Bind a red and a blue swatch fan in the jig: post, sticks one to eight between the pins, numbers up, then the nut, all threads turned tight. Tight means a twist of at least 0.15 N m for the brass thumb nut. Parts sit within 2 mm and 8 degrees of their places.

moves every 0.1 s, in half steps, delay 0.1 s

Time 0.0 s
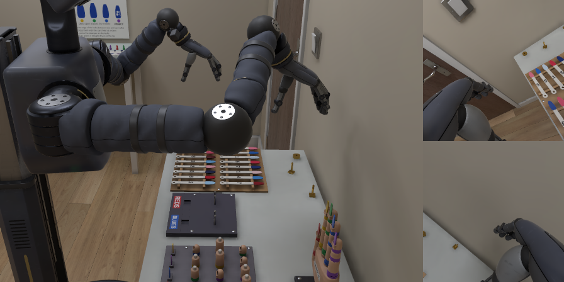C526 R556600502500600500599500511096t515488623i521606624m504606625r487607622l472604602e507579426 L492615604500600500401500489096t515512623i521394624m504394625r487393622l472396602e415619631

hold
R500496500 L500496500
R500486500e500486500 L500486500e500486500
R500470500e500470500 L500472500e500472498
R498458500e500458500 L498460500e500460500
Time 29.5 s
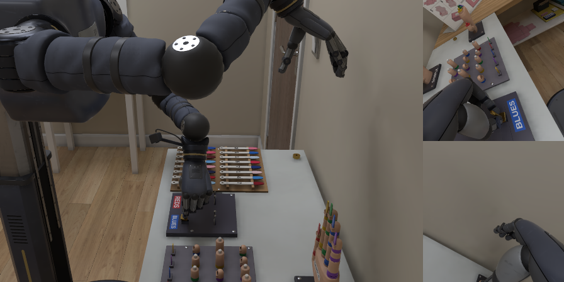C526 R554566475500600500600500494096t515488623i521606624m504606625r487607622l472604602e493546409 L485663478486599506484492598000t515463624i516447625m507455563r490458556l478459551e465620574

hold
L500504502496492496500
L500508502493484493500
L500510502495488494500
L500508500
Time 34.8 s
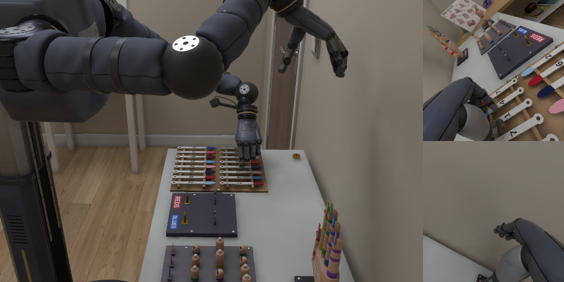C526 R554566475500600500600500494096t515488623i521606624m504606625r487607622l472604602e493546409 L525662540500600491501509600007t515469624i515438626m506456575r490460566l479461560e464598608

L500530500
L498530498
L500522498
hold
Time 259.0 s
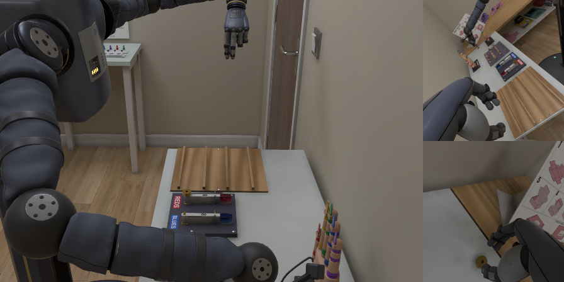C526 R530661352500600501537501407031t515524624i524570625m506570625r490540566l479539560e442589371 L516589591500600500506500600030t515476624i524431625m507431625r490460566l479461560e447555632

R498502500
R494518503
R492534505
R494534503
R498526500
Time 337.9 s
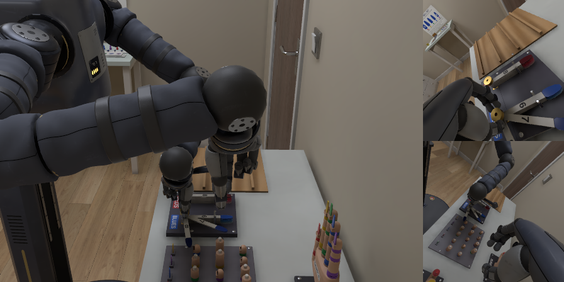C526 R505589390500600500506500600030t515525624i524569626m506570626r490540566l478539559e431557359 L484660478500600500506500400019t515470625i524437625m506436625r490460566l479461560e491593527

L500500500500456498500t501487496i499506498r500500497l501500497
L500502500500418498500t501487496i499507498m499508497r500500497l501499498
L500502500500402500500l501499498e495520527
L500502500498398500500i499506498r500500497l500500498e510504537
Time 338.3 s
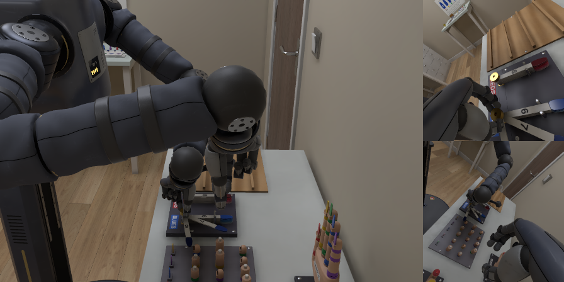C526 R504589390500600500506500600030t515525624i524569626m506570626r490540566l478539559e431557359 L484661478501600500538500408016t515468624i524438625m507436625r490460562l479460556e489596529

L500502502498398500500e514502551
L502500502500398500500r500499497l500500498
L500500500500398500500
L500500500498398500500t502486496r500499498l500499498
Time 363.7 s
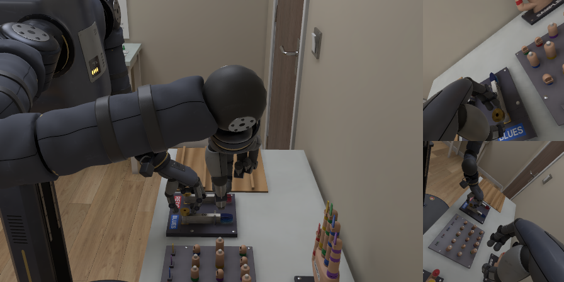C526 R505589391500600500506500600030t515525624i524569626m506570626r490540566l478539559e431557359 L484660478500600500401500489029t515476624i523431625m506431625r490460566l479461560e435633549

L500504500
hold
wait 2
Lt500495500i500505500m500505500
hold
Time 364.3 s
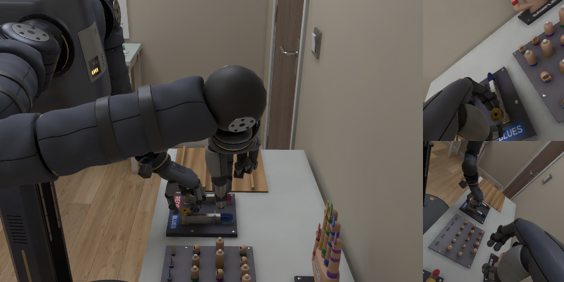C526 R505589391500600500506500600030t515525624i524569626m506570626r490540566l478539559e431557359 L484661478500600500400500491029t515476624i523431625m506431625r490460566l479461560e435633551

Lt500495500i500505500m500505500
Lt500495500i500505500m500505500
Lt500499500i500501500m501500500
Lt501494498i500502499m500501499r500500499l500500499
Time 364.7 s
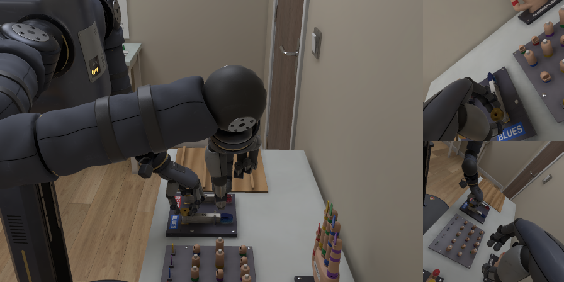C526 R505589390500600500506500600030t515525624i524569626m506570626r490540566l478539559e431557359 L484661478500600500400500491019t515471625i524436626m506437625r490460566l479461560e435633551

Lt501490497i499504498m500503498r500500497l501500497
Lt501488496i499506498m499505498
L500500500500524500500r500500497
L500500500500566500500t501489497i499507498m500506498r500500497l501500497e542490572
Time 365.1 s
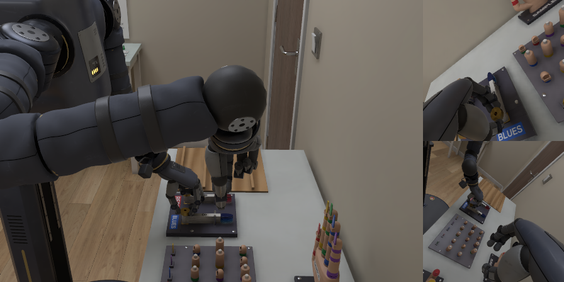C526 R505589390500600500506500600030t515525624i524569626m506570626r490540566l478539559e431557359 L484661478500600500400500491017t515469624i523436625m506437625r490460564l479461557e435633551

L500500502500596500500t501488497i499508498
L500500504498604500500r500500497
L500500502498606500500r500500497l500500498e589454593
L500500500500606500500l500500498
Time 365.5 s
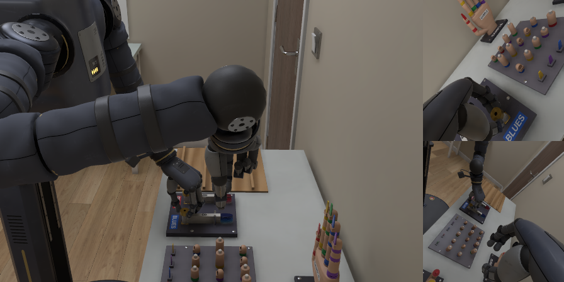C526 R505589391500600500506500600030t515525624i524569626m506570626r490540566l478539559e431557359 L484661478500600501414500551017t516469624i523437625m506438625r490460561l479461555e447629569

L500500500500606502500
L500500500498606502500r500499498l500499498
L500500502498604502500
L500500502498602502500
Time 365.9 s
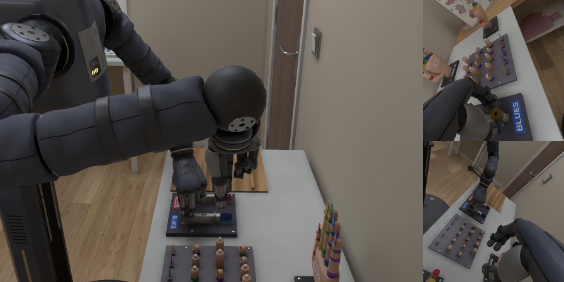C526 R505589390500600500506500600030t515525624i524569626m506570626r490540566l478539559e431557359 L484661478501600501478499597017t516469624i523437625m506438625r491460558l479460553e469615581

L502500500500600502500r499499499l500499499
L502500500500600502500
L500500500500602502500
L500500500500604502500r500498499l500499500
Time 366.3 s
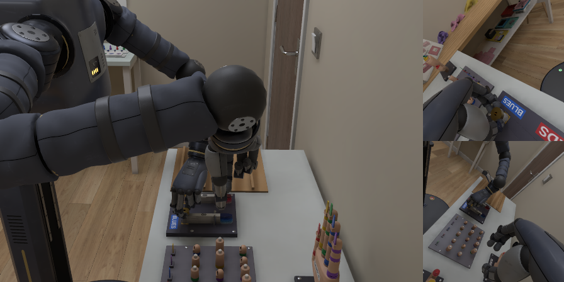C526 R505589390500600500506500600030t515525624i524569626m506570626r490540566l478539559e431557359 L484661478501600500551499586017t516469624i524437625m506438625r490459557l478459551e486601574

L500500500500606500500
L500500500500606500500
L500500500500606500500
L500500500500606500500
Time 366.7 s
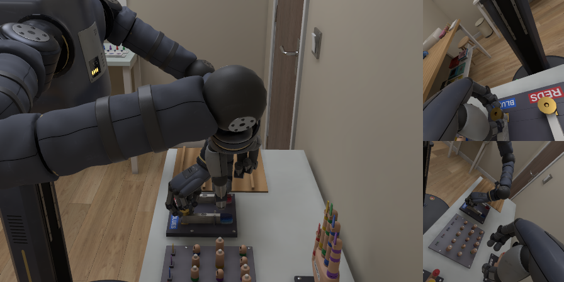C526 R505589391500600500506500600030t515525624i524569626m506570626r490540566l478539559e431557359 L484661478500600500597500523017t516469624i524437625m506438625r490457556l478458551e493597555

L500500500502604500500
L500500500502604500500e491490418
L500500500500604500500
L500500500500604500500e486496447
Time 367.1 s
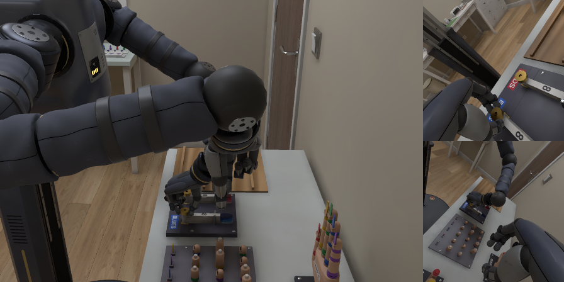C526 R505589390500600500506500600030t515525624i524569626m506570626r490540566l478539559e431557359 L484661478500600500584500446017t516469624i524437625m506438625r490457556l478458551e494593536

L500500500500596498500t500492498i499505499m500503499e486502463
L498500500500572500500t500499500i500501500m500501500e490506479
L500500500500528500500t500501500i500499500m500499500
L500500500500462500500t500502500i500497500m500497500
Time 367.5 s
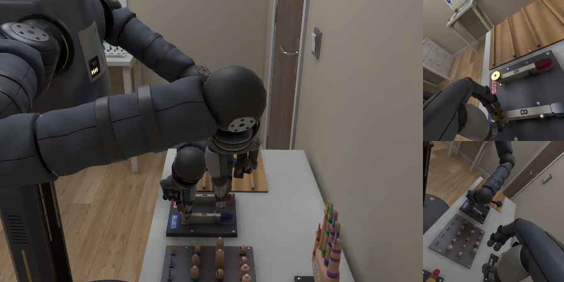C526 R504589390500600500506500600030t515525624i524569626m506570626r490540566l478539559e431557359 L484661478500600500530500405018t516470624i523436626m506438625r490457556l478458551e491593528

L500498500500410500500t500503500i500496500m500496500
L500498502500392500500e497526547
L500498504500390500500e511508561
L500498502500392500500t500501500m500498500r500501502l500500502
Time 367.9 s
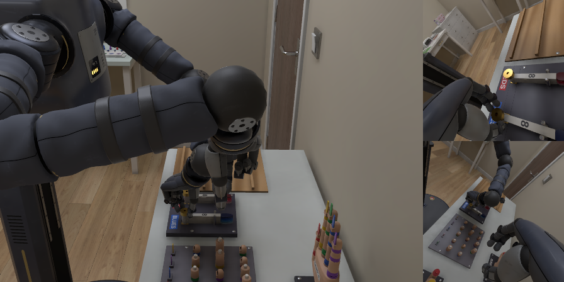C526 R505589390500600500506500600030t515525624i524569626m506570626r490540566l478539559e431557359 L484661478500600500574500433024t516473624i524433626m506434625r490457556l478458551e490597533

L502498500498392500500r500502506l501502505e499522585
L500500500498390500500r500501505l501503505
L500500502498390500500m500499500r500501503l501502505
L498500502498392500500r500502503l500500503
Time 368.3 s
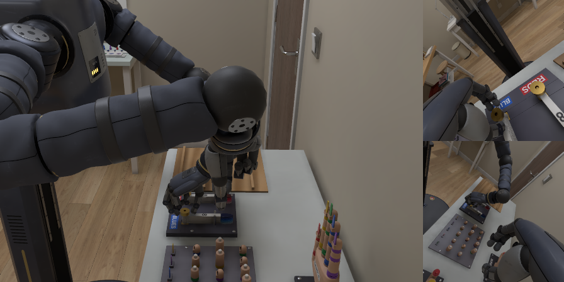C526 R505589390500600500506500600030t515525624i524569626m506570626r490540566l478539559e431557359 L484660478500600501600500509026t516474624i524432626m506432625r490459561l479460555e490601551

L498500502500392500500r500502503l500500502
L498500500500390498500r500501503l500500502
L498500500498390498500
L498498500498392498500r500499502
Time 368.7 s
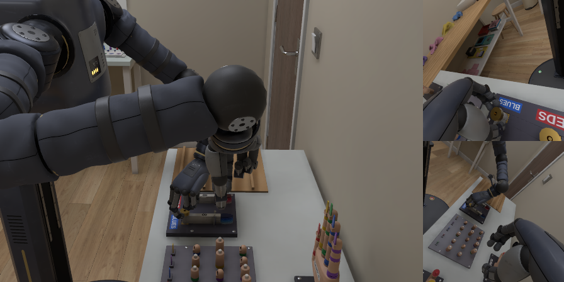C526 R505589391500600500506500600030t515525624i524569626m506570626r490540566l478539559e431557359 L484661479500600501560499580027t516474624i524432626m506432625r490461564l478461558e481608571

L498498500498392498500
L498498498498392498500
L498500498500392498500
L498500496500390498500
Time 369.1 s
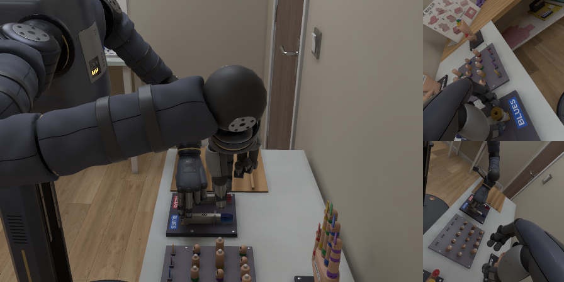C526 R505589391500600500506500600030t515525624i524569626m506570626r490540566l478539559e431557359 L484660479499600500481500598027t516474624i524432626m506432625r490460566l478461559e465618580

L498498498500390498500
L500498498502390498500t499501500
L500500498502390498500
L498502498502390498500
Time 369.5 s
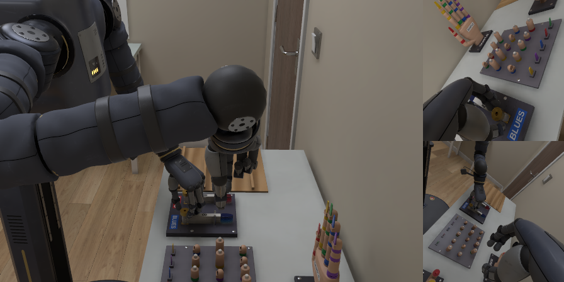C526 R504589391500600500506500600030t515525624i524569626m506570626r490540566l478539559e431557359 L484660479499600499415500552027t515474624i524432626m506432625r490460566l478461559e441631567

L498500498502406498500e441508400
L498498498502450500500
L500498500502486500500
L500500502
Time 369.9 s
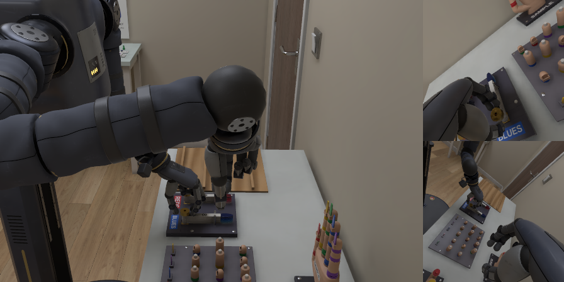C526 R504589390500600500506500600030t515525624i524569626m506570626r490540566l478539559e431557359 L484661478500600499400500491028t515475624i524432626m506432625r490460566l478461559e428634549

hold
Lt500495500i500506500m500504501
hold
Lt500495500i500506500m500505500
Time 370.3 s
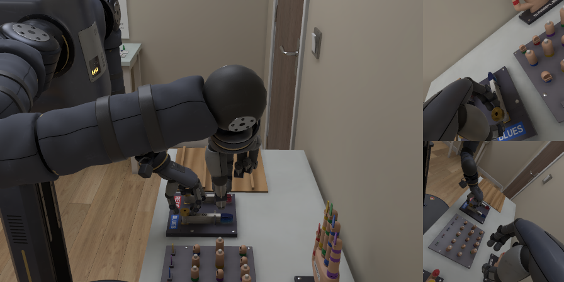C526 R505589391500600500506500600030t515525624i524569626m506570626r490540566l478539559e431557359 L484661479500600500400500491026t515474624i524433626m506432625r490460566l478461559e428634548

Lt500495500i500502500m500505500
Lt501496499i500504499m500502499
Lt501492497i499506498m500503498r500500498l500500498
L500500500500516500500t501490497m500504498r500500497l501500497
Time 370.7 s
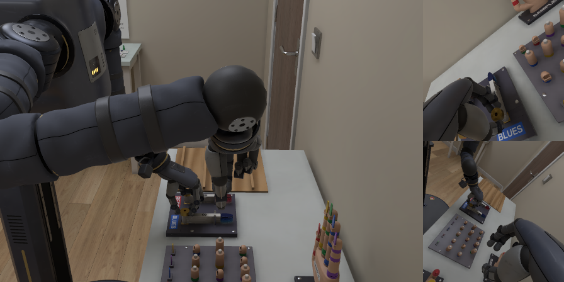C526 R505589391500600500506500600030t515525624i524569626m506570626r490540566l478539559e431557359 L484661478500600500400500491019t515471625i524437626m506437626r490460566l478461559e428634548

L500500498500558500500t501489497i499507498m500505498
L500500500500592500500r500500497l501499498e561490596
L500500502500606500500t501488497i499507498m500505498r500500497l501500498
L500500502500608500500t501487497i498508498m499506498l500500498
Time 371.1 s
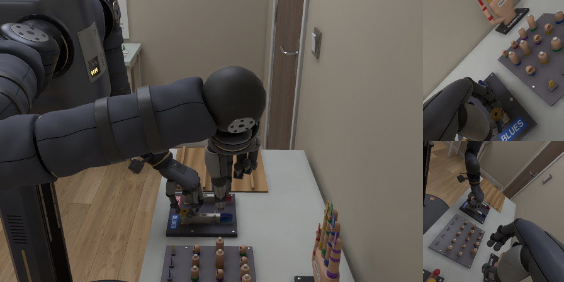C526 R504589390500600500506500600030t515525624i524569626m506570626r490540566l478539559e431557359 L484661478500600501404500529017t515470624i524438626m507437625r490460563l479460556e435633560

L500500500500606500500t501485496r500500497l500500498
L500500500500606502500l500500498
L500500502498606502500i499509497m500506498r500499497l500499498
L500500502498606502500t501486496l500499498
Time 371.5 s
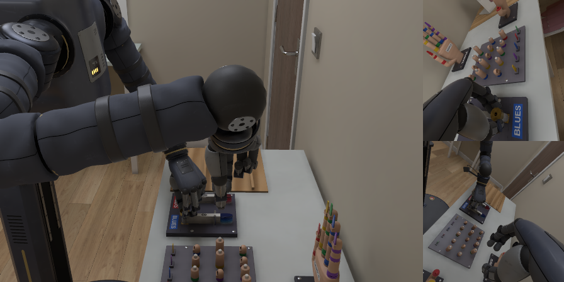C526 R504589391500600500506500600030t515525624i524569626m506570626r490540566l478539559e431557359 L484661478501600501456499590016t515469624i524438626m506438625r490460559l479460554e456624577

L500500502500604502500
L502500502500604502500r499499499l500499499
L502500500500606502500
L500500500500606502500
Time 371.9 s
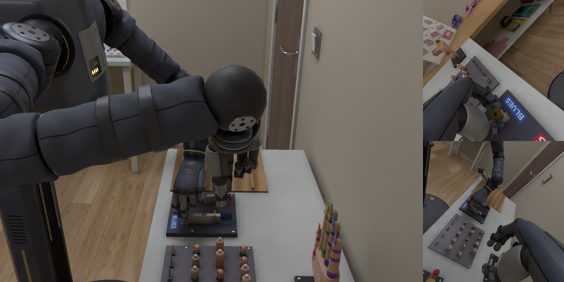C526 R505589391500600500506500600030t515525624i524569626m506570626r490540566l478539559e431557359 L484661478501600501533499595016t515469624i525438626m506438625r490459557l478459552e478609577

L500500500500606502500r500499499l500500499
L500500500500608502500
L500500500502606502500
L500500500502606500500
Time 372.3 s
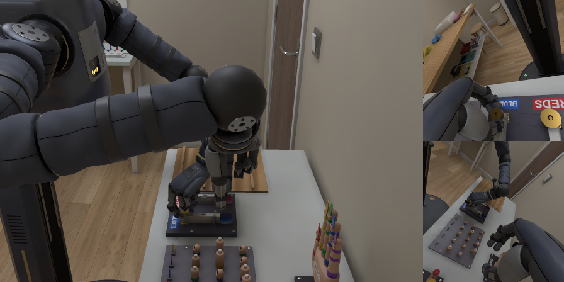C526 R505589391500600500506500600030t515525624i524569626m506570626r490540566l478539559e431557359 L484661478501600500591499541016t515469624i525439626m506438625r490458556l478458551e489602560

L500500500500606500500t501488496i498507497m500505498r500499499
L500500500500604500500t501486496i498508497
L500500500500604500500t501487496i498507498
L500500500502604500500t501490498m501503499
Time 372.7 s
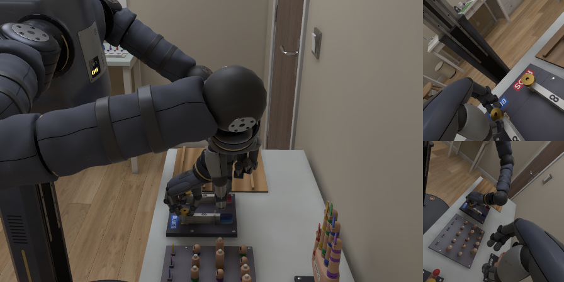C526 R505589390500600500506500600030t515525624i524569626m506570626r490540566l478539559e431557359 L484661478500600500593499463016t515469624i524438625m506438625r490457556l478458551e492596540

L500500500502604500500i499507498e494484442
L500500500500596500500t500494499i499504499m500502500e492494461
L500500500500572500500t500499500i500501500m499501500e490506481
Lt500501500i500499500m499500500
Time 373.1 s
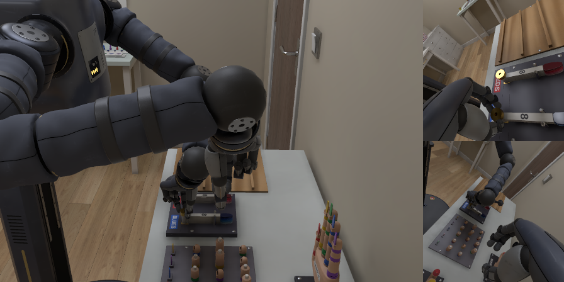C526 R504589390500600500506500600030t515525624i524569626m506570626r490540566l478539559e431557359 L484661478500600500541500409017t515470625i524438626m506437626r490457555l478458551e491593528

L500500500500470500500t500502499i500497499m500498499
L502498500500426500500t500503499i500496499m500496499
L500498500500410500500t500504500i500496500m500496500e498518534
L500498502500408500500t500502500m500497500e505512544
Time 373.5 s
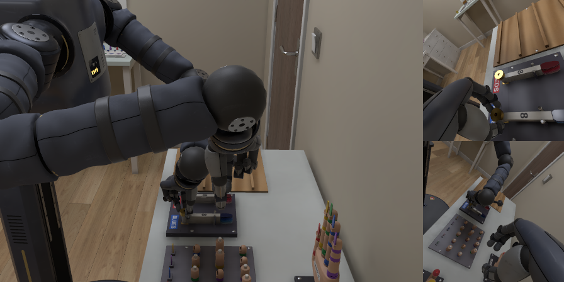C526 R505589390500600500506500600030t515525624i524569626m506570626r490540566l478539559e431557359 L484661478500600500552500414022t515472624i524435625m506435625r490457555l478458551e490596530

L500498502498408500500t500501500i500498500r500501504l500501503e508510553
L500498500498410500500e511504563
L500500500498410500500r500502507l501502506
L500500502500410500500m501500500r500501503l501501503e494520579
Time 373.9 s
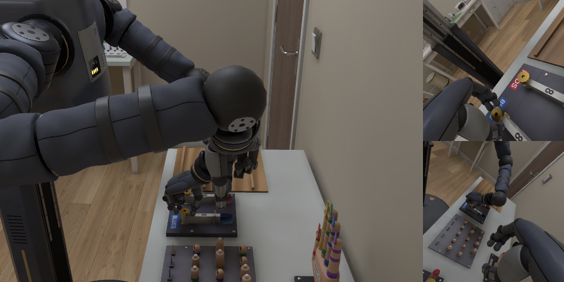C526 R505589391500600500506500600030t515525624i524569626m506570626r490540566l478539559e431557359 L484660478500600501595500468027t515474624i524432625m506432625r490458558l478459553e491598541

L498500502500410500500r500500502
L498502502498408500500r500500502l500500502
L498502502498408500500l500500503e461536583
L500502502500424500500r500500502l500500502
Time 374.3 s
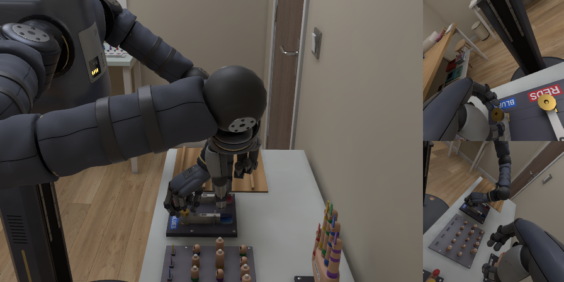C526 R505589390500600500506500600030t515525624i524569626m506570626r490540566l478539559e431557359 L484661478500600501593500537027t515474624i524432625m507432625r490459562l478460556e488603558

L500500500500460500500r500500502l500500502
hold
Ll501500501
Lr500501501
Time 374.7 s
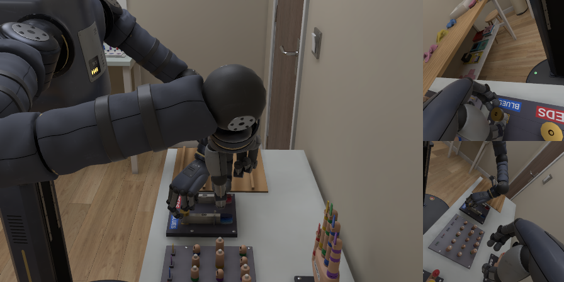C526 R504589391500600500506500600030t515525624i524569626m506570626r490540566l478539559e431557359 L484661478500600500574500567027t515474624i524432625m507432625r490459565l478461559e484607567

Lt500499500
L498502500t501493499i499503500m500503499r500500499l500500499
Lt500496500i500504500m500505500r499500500l500501500
Li500504500
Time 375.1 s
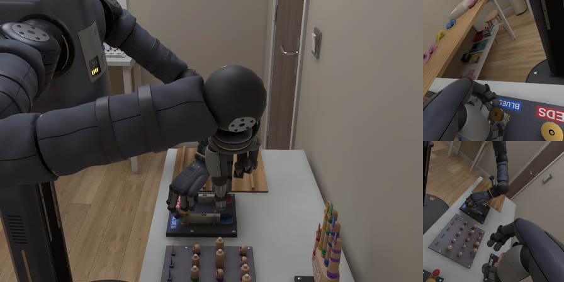C526 R504589391500600500506500600030t515525624i524569626m506570626r490540566l478539559e431557359 L484661478500600500575500567025t515473624i524432625m507433625r490460566l479461559e483607567

Lt500503501i500504501m500504501r500500501
Li500504500m500505500
Li500505500m500505500
Lt500495499m500502499
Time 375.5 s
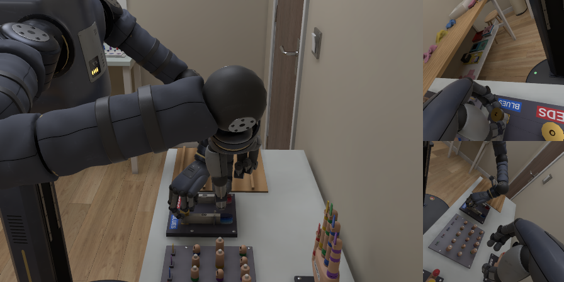C526 R505589390500600500506500600030t515525624i524569626m506570626r490540566l478539559e431557359 L484661478500600500575500566020t515473625i524437626m507438626r490460566l479461560e483607567

Lt502481494i498509497m499507496r500500498l500499498
Lt503469488i497514494m499513493r500500497l501500497
L500500500500512498500t504466485i497517492m499515492l501500497
L500500500500542498500t505467486i497519492m499515492r500500497l501499497
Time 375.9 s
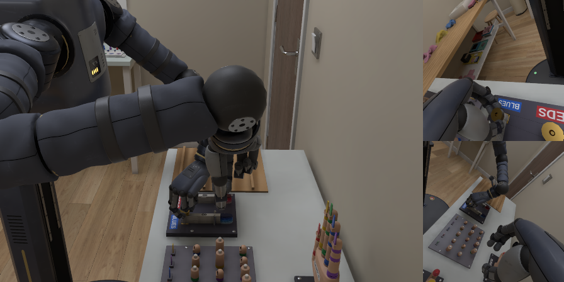C526 R505589391500600500506500600030t515525624i524569626m506570626r490540566l478539559e431557359 L484661478500600500576500566015t514470624i524439625m506440624r490460564l479461557e483607567

L500502500500568500500m499515493r500500497l501499497
L500502500500576500500
L500502500500578500500r500500497l500500498
L500502500502578500500
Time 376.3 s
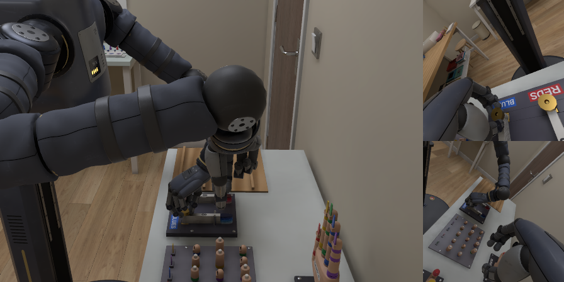C526 R505589390500600500506500600030t515525624i524569626m506570626r490540566l478539559e431557359 L484661478501600499598500521014t516470624i524439625m506442624r490460561l479460554e488604556

L500502502502578500500t502468486m499512494r500499497l500500498
L500502502500580500500
L500502500500582500500
L500502500500582500500t498468487i496521492m500511495r499499499l500499499e506472441
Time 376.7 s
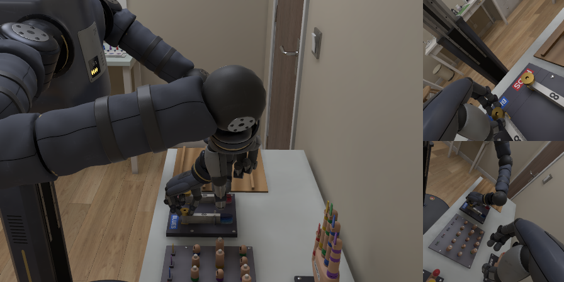C526 R504589390500600500506500600030t515525624i524569626m506570626r490540566l478539559e431557359 L484661478500600500592499462013t520469624i524438625m505443624r490459558l479460552e491599541

L498500500502582500500
L498500500502582500500t493470487i496522491r500499499
L498502500500570500500
L500502500500538500500t490471487m500509495r500499499l500499499e497500486
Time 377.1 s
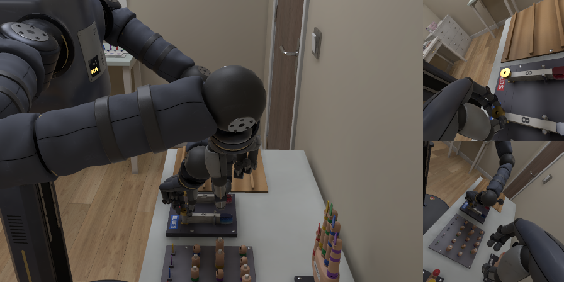C526 R504589390500600500506500600030t515525624i524569626m506570626r490540566l478539559e431557359 L483661478500600500553500415012t523467623i524437626m506444624r490458557l479459552e491594530

Lt489474489i496521492m500508496
Lt491471487i496522491m500510495r499499499
Lt492471487
Lm500512494
